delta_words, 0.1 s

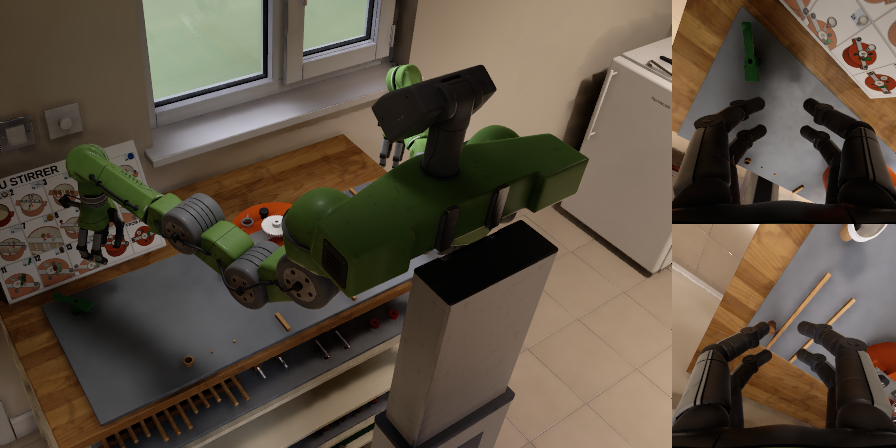R 237 1169 1638, -1 100 -1, -28 -1 -96, 30, tips 19 -23 147, 18 23 147, -18 23 147, -18 -23 147. L -471 1188 1237, -1 100 -1, 29 1 96, 42, tips 18 29 146, 18 -29 147, -18 -29 147, -18 29 147. Base. Camera 1367, 4 65 76, 100 -7 0

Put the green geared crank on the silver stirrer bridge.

R left 7 up 3 near 4 tipaway 0i500500500m500500500r500500500 L left 6 down 3 near 5 tipaway 0 open 1t500500500i500500500m500500500r500500500 B500537500
